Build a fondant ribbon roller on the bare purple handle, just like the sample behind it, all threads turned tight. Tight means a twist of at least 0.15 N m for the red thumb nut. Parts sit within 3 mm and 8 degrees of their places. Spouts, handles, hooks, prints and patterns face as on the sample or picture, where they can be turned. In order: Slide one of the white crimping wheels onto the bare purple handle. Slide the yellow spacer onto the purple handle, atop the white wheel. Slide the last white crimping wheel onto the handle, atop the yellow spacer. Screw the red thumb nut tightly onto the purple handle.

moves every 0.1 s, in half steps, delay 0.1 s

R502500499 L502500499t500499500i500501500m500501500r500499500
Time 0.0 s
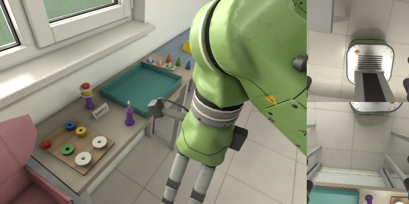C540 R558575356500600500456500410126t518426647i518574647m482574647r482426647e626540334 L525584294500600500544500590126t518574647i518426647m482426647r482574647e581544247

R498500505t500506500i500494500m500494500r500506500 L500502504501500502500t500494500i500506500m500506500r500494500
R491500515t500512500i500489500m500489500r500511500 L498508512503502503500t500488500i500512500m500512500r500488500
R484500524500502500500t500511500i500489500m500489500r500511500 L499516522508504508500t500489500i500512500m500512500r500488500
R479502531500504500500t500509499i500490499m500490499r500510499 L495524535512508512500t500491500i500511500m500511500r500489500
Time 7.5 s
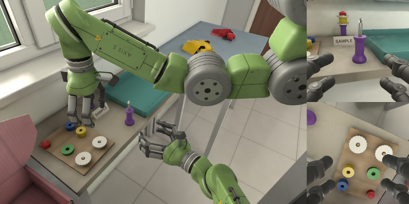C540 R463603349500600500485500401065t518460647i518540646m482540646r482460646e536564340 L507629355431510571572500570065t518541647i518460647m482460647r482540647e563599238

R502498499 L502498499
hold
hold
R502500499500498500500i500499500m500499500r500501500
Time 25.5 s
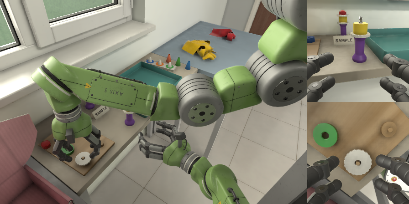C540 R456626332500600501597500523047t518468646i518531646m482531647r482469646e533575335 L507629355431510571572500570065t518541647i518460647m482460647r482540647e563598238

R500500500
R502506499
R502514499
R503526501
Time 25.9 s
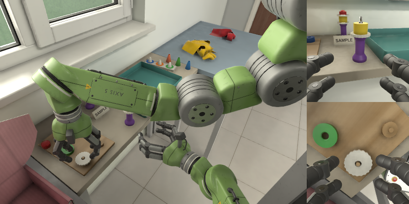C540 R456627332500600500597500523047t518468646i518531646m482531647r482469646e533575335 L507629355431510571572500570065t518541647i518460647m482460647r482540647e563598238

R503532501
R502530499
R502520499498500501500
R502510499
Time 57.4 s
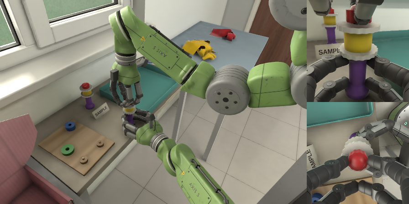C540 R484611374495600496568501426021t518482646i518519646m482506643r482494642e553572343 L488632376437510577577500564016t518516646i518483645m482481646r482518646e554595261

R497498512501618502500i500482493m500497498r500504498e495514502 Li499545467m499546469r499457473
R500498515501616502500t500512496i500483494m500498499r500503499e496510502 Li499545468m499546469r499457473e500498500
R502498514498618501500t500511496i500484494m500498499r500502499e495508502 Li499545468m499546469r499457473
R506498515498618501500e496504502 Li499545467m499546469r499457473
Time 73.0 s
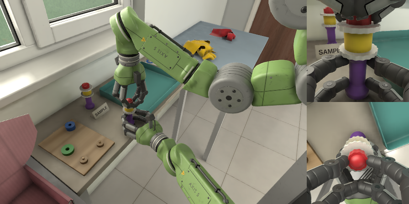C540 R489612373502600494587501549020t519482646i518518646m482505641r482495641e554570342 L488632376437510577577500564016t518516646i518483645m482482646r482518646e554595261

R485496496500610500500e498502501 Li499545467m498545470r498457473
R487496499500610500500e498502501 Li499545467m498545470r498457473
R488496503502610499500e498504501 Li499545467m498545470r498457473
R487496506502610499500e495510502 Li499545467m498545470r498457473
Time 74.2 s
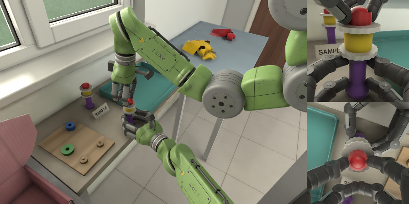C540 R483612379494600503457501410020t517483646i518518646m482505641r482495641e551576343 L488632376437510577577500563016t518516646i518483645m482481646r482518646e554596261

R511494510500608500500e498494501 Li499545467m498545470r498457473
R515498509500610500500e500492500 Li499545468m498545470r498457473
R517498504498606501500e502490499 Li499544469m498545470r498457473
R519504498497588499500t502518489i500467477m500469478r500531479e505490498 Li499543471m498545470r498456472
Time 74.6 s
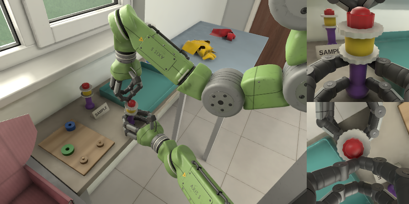C540 R485611381497600507409500458000t517497640i518506642m482505641r482495641e551575344 L489631375437509577577500563016t518516646i518484644m482482646r482518646e554596260

R515504495497564499500t502518490i500468478m500469479e505494498 Li499543471m498545470r498456472
R510504493499534498500t502489507i500506504m500507505r500493505 Li499543471m498545470r498456472
R507504491499512498500t502500501i500488496m500490497r500510497 Li499544471m498545470r498456472
Rt502490506i500506504m500508505r500492505 Li499544471m498545470r498456472
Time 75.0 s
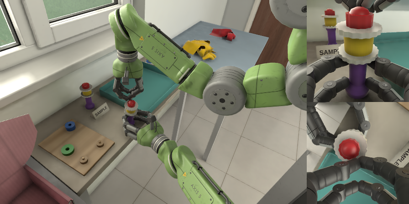C540 R487610382499600508400500497000t517497641i518508644m482506643r482494643e551573343 L489631375437508577577500564016t518516645i518484644m482482646r482518646e554595261

R505508491t501488506m500507503r500493503 Li499544471m498545470r498456472
Rt502486507i500505502 Li499544471m498545469r498456472
Rt502485507 Li499544471m498545469r498456472
Rt502483507 Li498543471m498545469r498456472
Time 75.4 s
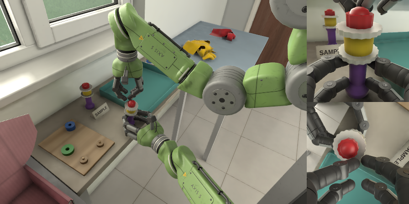C540 R487610382499600507400499497002t517495643i518513647m482512646r482488646e551573344 L489631375437508577577500564016t518516645i518484644m482481646r482518646e554595261

R502500499500500500500t503482506 L500500500500500500500i498543471m498545469r498456472
Rt503481506 Li498543471m498545469r498456471
Rt503484505 L498498501i498543471m498545469r498456471
Li498543471m498545469r498456471
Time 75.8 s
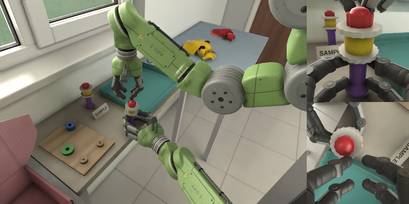C540 R486609383499600508400499498012t519486647i518513647m482513646r482487646e551573344 L490631374437507577577500563016t518516645i518484644m482481646r482518646e554595260

R506506493 Li498543471m498545469r498456471
Rt501484502i500506500m500506500r500494500 Li498543472m498545469r498456471
R507506495499496498500t501477500i500511500m500511500r500489500 Li498543472m498545469r498456471
R507504495499494498500t501472499i500514500m500514500r500486500 Li498543472m498545469r498456471
R504500498497492499500t500486498 Li498543471m498545469r498456471
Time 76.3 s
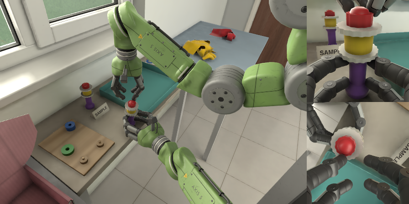C540 R486609383499600507400499497030t520472649i518518647m482518646r482482646e551573344 L490631374437507577577500563016t518516645i518483644m482482646r482518646e554596260

R502496499497494499500t499505499 L500498500t501473486i498538478m498540476r498462478
R501496502499496498500t498512499 L500498500499500498500t501477489i498533483m498534481r498468483
R502498499499496498500t499511499 L498498501i498533483m498534481r498468483
R502498499 L496500502499500498500i498533482m498534481r498467483
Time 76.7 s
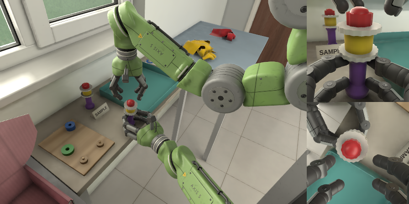C540 R486609383500600506400501493046t519466647i518528647m482528647r482472647e550572344 L489631375437509577577500563017t519516646i518483645m482482646r482518646e554595261

L496500502497500497500i498533482m498534481r498467483
Rt500501500 L498500501t501476489i498533483m498534482r498467483
L498500501499498498500t501473486i498537479m498538478r498463479
Li498537479m498538478r498463479
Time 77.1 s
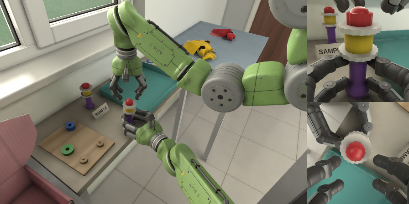C540 R486609383500600506400501492041t519471646i518528647m482528647r482472647e550572344 L488632376437511577577500563017t519517646i518483645m482482646r482518646e554595261

L502500499500500500500t500470484i498540475m498542474r498459475
Lt500467481i499544471m499545470r498456471
Li499544471m499545470r498456471
R502500495i500499500m500499500r500501500 Li499543471m499545470r498456471
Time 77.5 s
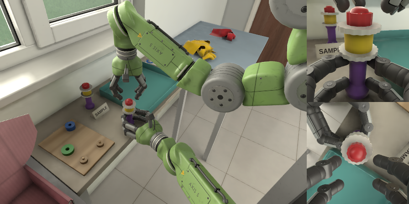C540 R486609383500600506400501492041t519471646i518528647m482528647r482472647e550572344 L488632376437512576577499564017t518516646i518483645m482482646r482518646e554595261

R503504492501500502500t500509498i500486497m500486497r500514497 L501500497i499543471m499545470r498456471
R504508489t500502500i500498500m500498500r500502500 Li499543471m499545470r498456471
R504508489501502502500t500507498i500489497m500489497r500510497 Li499543471m499545470r498456471
R503506492t500498501i500504501m500504501r500495501 Li499543471m499545470r498456471
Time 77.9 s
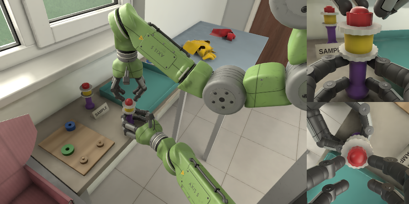C540 R487611381500600506400500492030t519476646i518522646m482522646r482479646e551573344 L488632376437512577577499564017t518516646i518483645m482482646r482518646e554595261

Ri500504501m500504501r500496501 Li499543471m499545470r498456471
Ri500506502 Li499543471m499545470r499456471
R501498497i500503501 Li499543471m499545470r499456471
Li499543471m499545470r499456471
Li499543471m499545470r499456471
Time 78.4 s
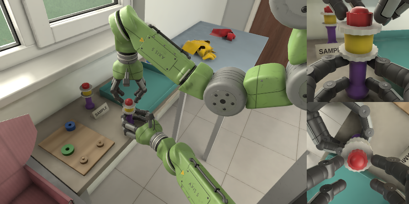C540 R487611381499600506400500493035t519475646i518525647m482525646r482475646e552574343 L488632376437512577577499564017t518516646i518483645m482482646r482518646e554595261

Rt500502500i500497500m500498500r500502500 Li499543471m499545469r499456470
Rt500508500i500491500m500492500r500508500 Li499543471m499545469r499456470
R502498499500502500500t500511500i500488500m500488500r500511500 Li499543471m499545469r499456470
R502498499500504500500t500504499i500493498m500494499r500506499 Li499543471m499545469r499456470
Rt500513494i500478490m500481491r500519491 Li499543472m499545470r499456471
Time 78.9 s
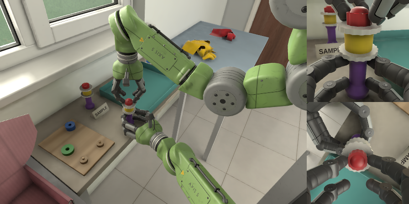C540 R487611381500600506400500494024t519480647i518520648m482517647r482483646e552574343 L488632376437512577577499564017t518516646i518483645m482482646r482518646e554595261

R501500497500504500500t500526486i500462477m500467480r500533480 Li499543472m499545470r499456471
Rt500533481i500455469m500462473r500538473 Li499543472m499545470r499456471
R502496499501504502500i500456471m500472481r500528481 Li499543472m499545470r499456471
R504496498501504502500t500531483i500457473m500473482r500527482 Li499543472m499545470r499456471
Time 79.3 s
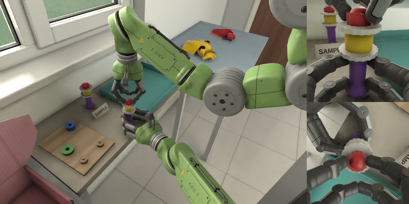C540 R487612381500600506400500497020t519482645i518518645m482505640r482495640e552574343 L488632376437512577577499564017t518516646i518483645m482482646r482518646e554595261

R504496498500504500500t500532483i500456472m500472482r500528482 Li499543472m499545470r499456471
R502496499500504500500t500533482i500454470m500470480r500530480 Li499543472m499545470r499456471
R502496499500504500500 Li499543472m499545470r499456471
Ri500454469m500470479 Li499543472m499545470r499456471
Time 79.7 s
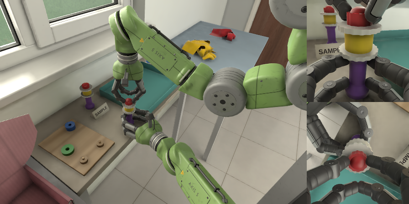C540 R487612381500600506400500499020t519483645i518518646m482505641r482495641e552574343 L488632376437512577577500564017t518516646i518483645m482482646r482518646e554595261

Li499543472m499545470r499456471
Li499543472m499545470r499456471
R502500499500502500500t500530483 Li499543472m499545470r499456471
R504506500500514500500e504500498 Li499543472m499545470r499456471
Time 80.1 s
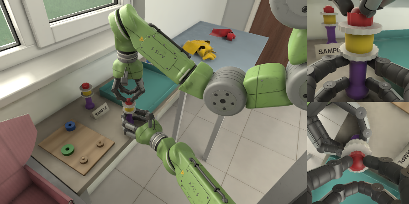C540 R487610381500600506400500500012t519487644i518514645m482505641r482495641e552573343 L488632376437512577577500564017t518516646i518484645m482482646r482518646e554595262

R506506499502528499500t499529483i500457470m500469478r500531478 Li499543472m499545470r498456471
R509506500502534499500e505496498 Li498543472m499545470r498456471
R509506500502532499500e505498498 Li498543472m499545470r498456471
R506506499502520499500e504502498 Li498543471m499545469r498456471
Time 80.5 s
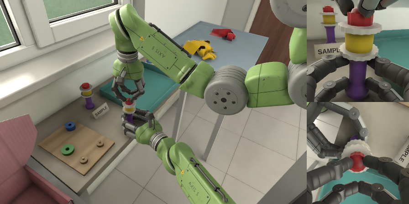C540 R488610381500600506402499518012t517487644i518514645m482505641r482495641e552573343 L488632376437512577577500563017t518516646i518484645m482482646r482518646e553594262

R506506499 Li498543471m498545469r498456471
Lt501467481i498543471m498545469r498456471
Li498543471m498545469r498456471
Rt502528484i500458471m500470479r500530479 Li498543471m498545469r498456471
R504504500t501519491i500468482m500480489r500519489 Li498543471m498545470r498456471
R504500500t501499499i500494496m500505501r500495501 Li498543471m498545469r498456471
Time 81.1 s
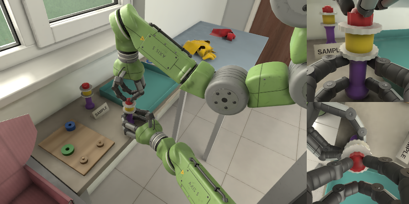C540 R488610381500600506403499524011t517487644i518514645m482505641r482495641e552572343 L488632376437512577578500563017t518516646i518484645m482482646r482518646e553594262

R504490500t501485502i500514501m500523505r500477505 Li498543471m498545469r498456471
R504478498t501482503i500518502m500525505r500476505 Li498543471m498545469r498456471
R497462493500502500500t501483503i500519503r500480504 Li498543471m498545470r498456471
R485454487t501494501i500509501 Li498543471m498545470r498456471
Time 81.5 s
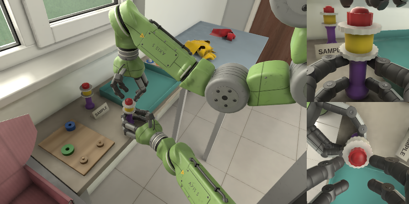C540 R488607381501600506403499524038t518472646i518526646m482525646r482476646e552571343 L488632376437512577577500564017t518516646i518484645m482482646r482518646e554594262

R469462479i500502500 Li498543471m498545470r498456471
R455478472t500501500i500499500 Li498543471m498545470r498456471
R449488468t500501500 Li498543471m498545470r498456471
R451492469 Li498543471m498545470r498456471
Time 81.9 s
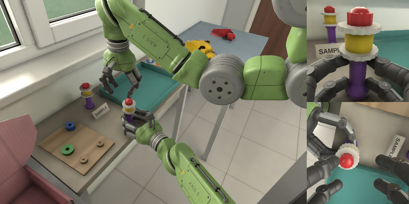C540 R480601376501600506403500525046t518469647i518531647m482530647r482470646e547566344 L488632376437511577577499564017t518516646i518484645m482482646r482518646e554594262

R463494475500500500500 Li498543471m498545470r498456471
R477494482 Li498543471m498545470r498456471
R489496490 Li498543471m498545470r498456471
Li498543471m498545470r498456471
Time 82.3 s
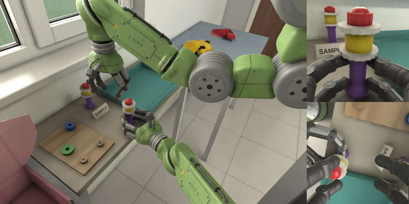C540 R473600372502600506403500525045t518470647i518531647m482530647r482470646e540564344 L488632376437511576577499564017t518516646i518484645m482482646r482518646e554594262

Li498543471m498545470r498456471
Li498543471m498545470r498456471
Lt501474487i499535481m499537480r499465481
Lt500491496i499513495m499514495r499487495
Lt500501500i500500501m500500501r500500501
Lt500501500i500499500m500499500r500501500
Lt500501500i500499500m500499500r500501500
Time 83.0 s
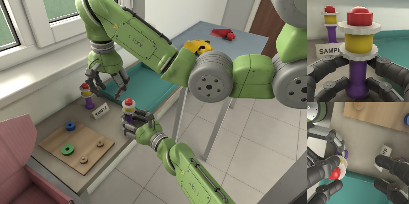C540 R473600372501600506403500525045t518470647i518531647m482530647r482470646e540564344 L488632376437512576577499564021t518518646i518482646m482480647r482520647e554594261

Lt500501499i500499499m500498499r500501499
Lt500506500i500495500m500495500r500505500
Lt500510500i500490500m500491500r500509500
Lt500508500i500492500m500492500r500509500
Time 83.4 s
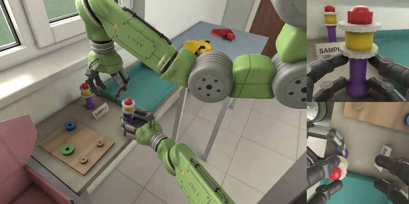C540 R473600372501600506403500525045t518470647i518531647m482530647r482470646e540564344 L488632376437512576577499564028t518522646i518479646m482476646r482523646e554594261

Lt500504500i500495500m500496500r500505500
Lr500501500
Lm500501500
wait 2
L503498497
L509496490
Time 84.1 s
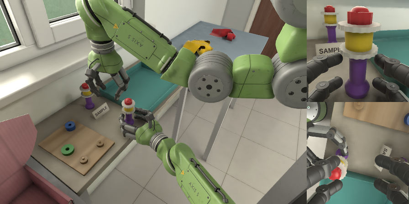C540 R473600372501600506403500525045t518470647i518531647m482530647r482470646e540564344 L488632376437511577577499564040t518529646i518472646m482471646r482529646e554594261

L517494479
L532490462
L542484451
L548478444
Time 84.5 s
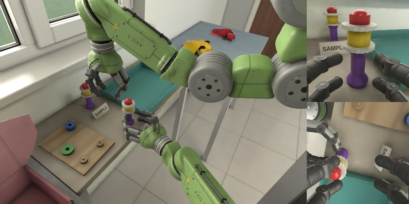C540 R473600372501600506403500525045t518470647i518531647m482530647r482470646e540564344 L493631370437512576577499564040t518529646i518472646m482471646r482529646e556596256

L546470445
L543466449
L538466453
L531472465
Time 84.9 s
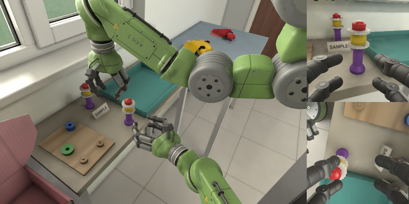C540 R473600372501600506403500525045t518470647i518531647m482530647r482470646e540564345 L503624358437512577577499564040t518529646i518472646m482471646r482529646e563597238

L520478476
L510488489
L505496496
hold
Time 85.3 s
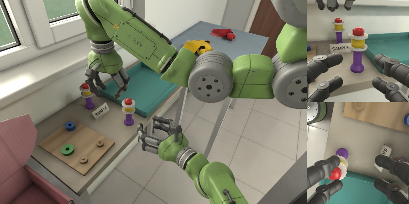C540 R473600372501600506403500525045t518470647i518531647m482530647r482470646e540564345 L505621354437512577577499564040t518529646i518472646m482471646r482529646e564596234

hold
hold
hold
hold
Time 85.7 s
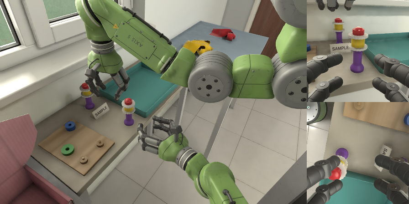C540 R473600372501600506403500525045t518470647i518531647m482530647r482470646e540564345 L505621355437511577577499564040t518529646i518472646m482471646r482529646e564596234

hold
hold
hold
hold
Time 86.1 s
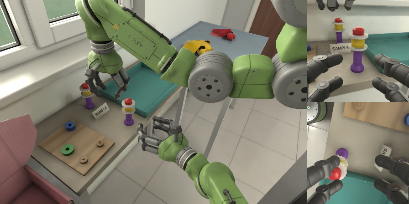C540 R473600372501600506403500525045t518470647i518531647m482530647r482470646e540564345 L505621355437511577577499564040t518529646i518472646m482471646r482529646e564596234

done
